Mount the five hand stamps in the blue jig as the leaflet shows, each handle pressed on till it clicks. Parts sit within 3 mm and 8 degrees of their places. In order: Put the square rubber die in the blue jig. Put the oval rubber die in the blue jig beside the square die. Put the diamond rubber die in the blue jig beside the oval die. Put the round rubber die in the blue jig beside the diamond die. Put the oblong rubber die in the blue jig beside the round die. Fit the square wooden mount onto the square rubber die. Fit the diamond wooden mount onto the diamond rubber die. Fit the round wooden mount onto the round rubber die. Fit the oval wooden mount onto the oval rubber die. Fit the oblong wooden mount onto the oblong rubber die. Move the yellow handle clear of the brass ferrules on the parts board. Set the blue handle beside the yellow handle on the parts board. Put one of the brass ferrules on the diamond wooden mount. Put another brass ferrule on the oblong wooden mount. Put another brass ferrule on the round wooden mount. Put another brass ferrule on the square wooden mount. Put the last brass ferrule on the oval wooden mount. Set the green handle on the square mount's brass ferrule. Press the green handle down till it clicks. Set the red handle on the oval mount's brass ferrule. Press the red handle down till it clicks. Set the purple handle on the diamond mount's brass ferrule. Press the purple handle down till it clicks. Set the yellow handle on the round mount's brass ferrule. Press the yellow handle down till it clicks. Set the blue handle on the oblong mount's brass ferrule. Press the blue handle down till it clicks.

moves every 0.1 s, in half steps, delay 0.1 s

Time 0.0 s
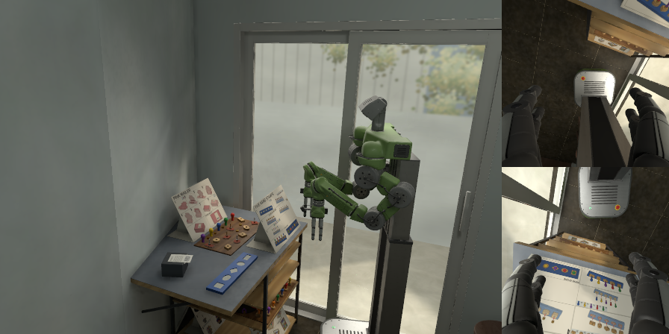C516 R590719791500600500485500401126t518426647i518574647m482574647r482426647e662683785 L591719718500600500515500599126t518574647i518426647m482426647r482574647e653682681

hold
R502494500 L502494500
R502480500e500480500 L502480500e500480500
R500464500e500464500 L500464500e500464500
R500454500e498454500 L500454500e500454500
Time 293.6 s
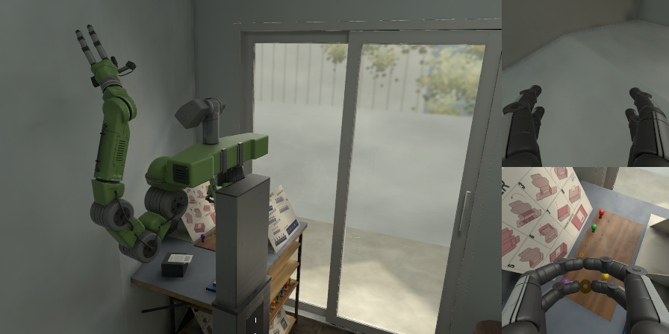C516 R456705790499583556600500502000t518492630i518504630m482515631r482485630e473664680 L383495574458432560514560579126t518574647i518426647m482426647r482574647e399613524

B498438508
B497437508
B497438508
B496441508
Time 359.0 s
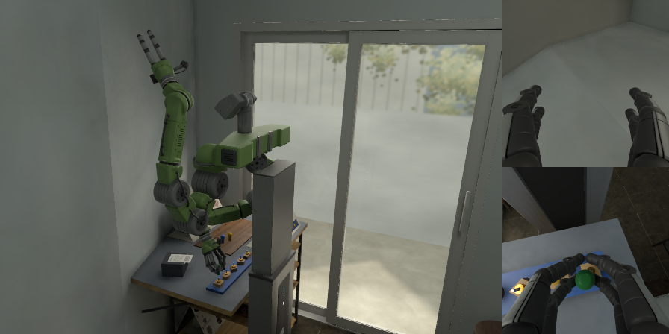C516 R468745669543583465438500422000t518492647i518508647m482513648r482486649e513673710 L413495620454432557510560579126t518574647i518426647m482426647r482574647e435613573

R478490578
R477488576
R480490568
R485492556
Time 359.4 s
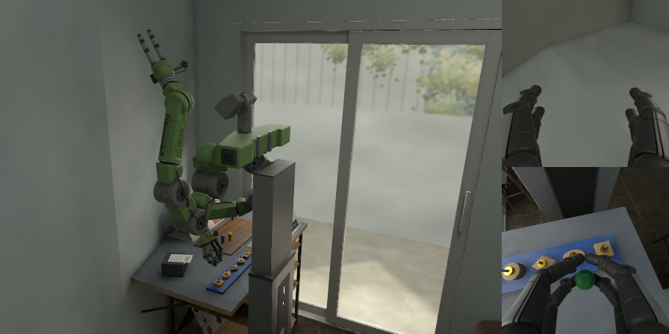C516 R463743685543583465438499422000t518492647i518508647m482513648r482486649e511672709 L413495620454432557510560579126t518574647i518426647m482426647r482574647e435613573

R493496533
R498498513
hold
hold
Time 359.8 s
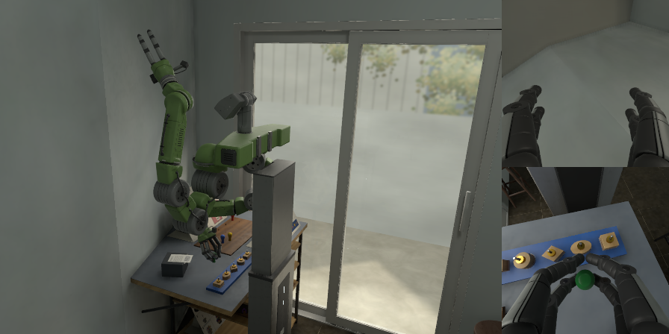C516 R461742691544583465438500421000t518492647i518508647m482513648r482486649e509671709 L413495620454432557510560579126t518574647i518426647m482426647r482574647e435613573

R512504471
R521508437
R529512410
R535512395500500500500
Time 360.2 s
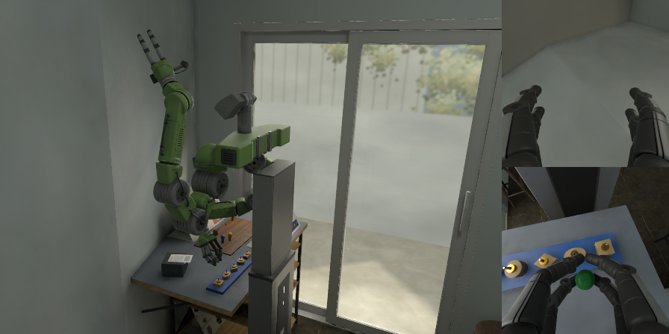C516 R464743682544583466438500421000t518492647i518508647m482513648r482486649e510671709 L413495620454432557510560579126t518574647i518426647m482426647r482574647e435613573

R532510403
R523508429
R511504462
R505500488
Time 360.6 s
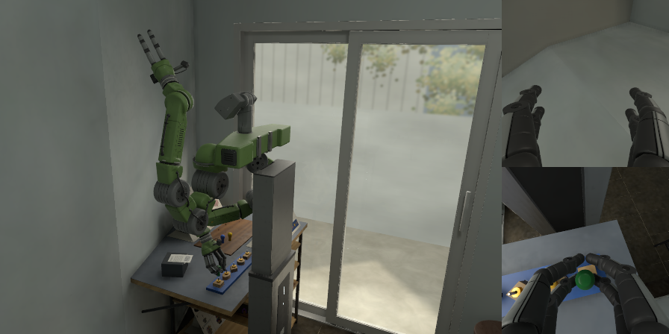C516 R470746664544583467439501421000t518492647i518508647m482513648r482486649e512673710 L413495620454432557510560580126t518574647i518426647m482426647r482574647e435613573

hold
hold
R501504502
R500508500
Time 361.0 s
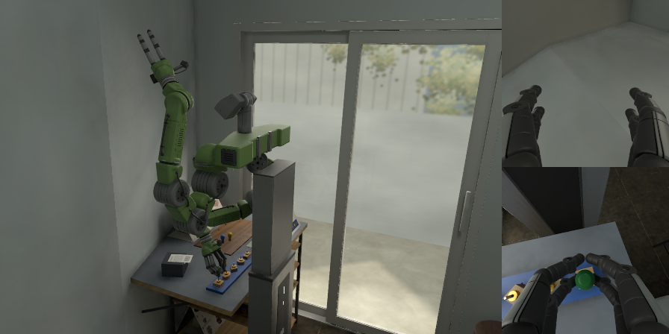C516 R470746663544583466438500421000t518492647i518508647m482513648r482486649e512673710 L413495620454432557510560579126t518574647i518426647m482426647r482574647e435613573

R502508499498500501500
R503508501
R501510502
R501510502
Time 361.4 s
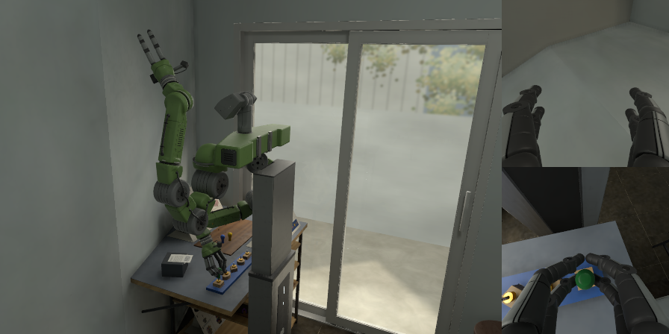C516 R470747663544583465438500421000t518492647i518508647m482513648r482486649e512674710 L413495620454432557510560580126t518574647i518426647m482426647r482574647e435613573

hold
hold
hold
R501504502
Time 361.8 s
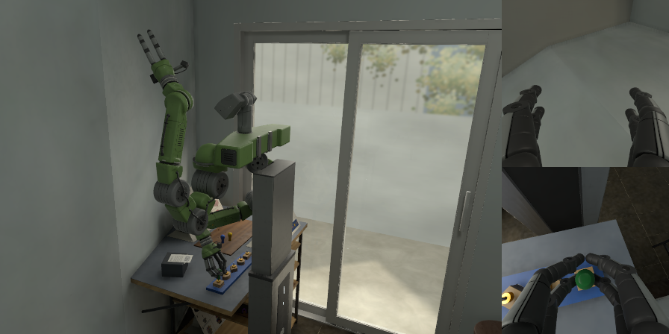C516 R470749663544583465438500421000t518492647i518508647m482513648r482486649e512674710 L413495620454432557510560579126t518574647i518426647m482426647r482574647e435613573

R501508502
R501510502
R501508502
hold
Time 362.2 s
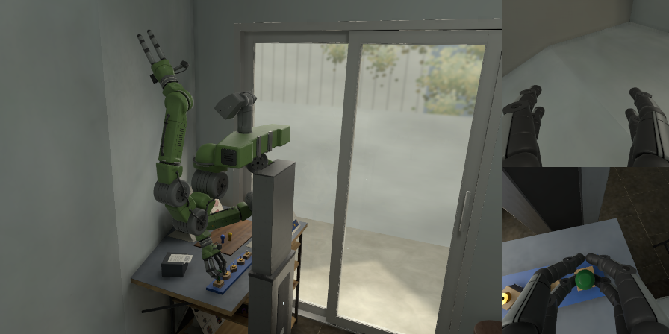C516 R470750663544583465438500421000t518492647i518508647m482513648r482486649e511675710 L413495620454432557510560579126t518574647i518426647m482426647r482574647e435613573

hold
hold
Rm500504499r500495500
Rr500496499
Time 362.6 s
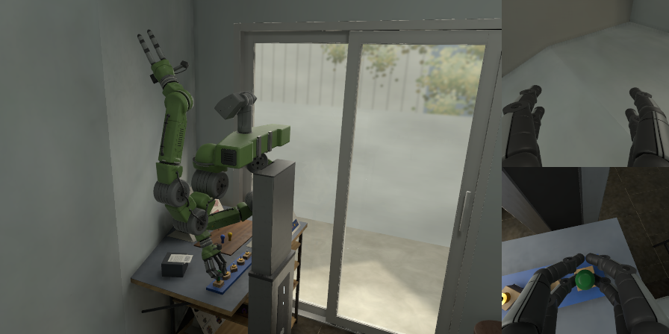C516 R470751663544583465438500421000t518492647i518508647m482513648r482486649e511675710 L413495620454432557510560579126t518574647i518426647m482426647r482574647e435613573

Rm500505499r500496499
Rm500506500r500495499
Rm500506500r500495500
Rm500506500r500495500
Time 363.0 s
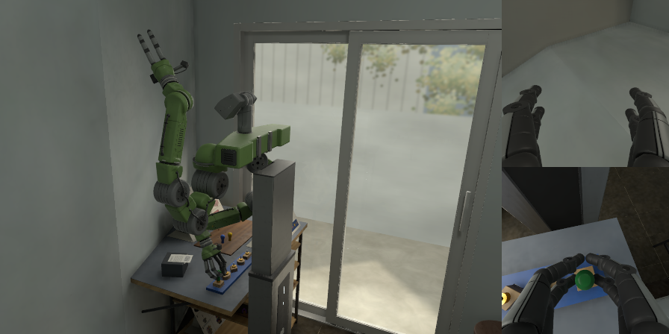C516 R470751663544583465438500421000t518492647i518508647m482519647r482480648e511675710 L413495620454432557510560580126t518574647i518426647m482426647r482574647e435613573

Rm500506499r500495499
Rr500496499
hold
hold
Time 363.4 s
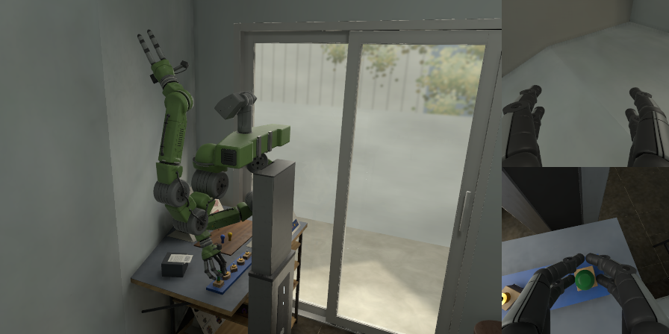C516 R470751663544583465438500421000t518492647i518508647m482525647r482475647e511675710 L413495620454432557510560580126t518574647i518426647m482426647r482574647e435613573

Rm500501500r500499500
hold
R503498501
R501482502
R500466504
R489468513502500499500
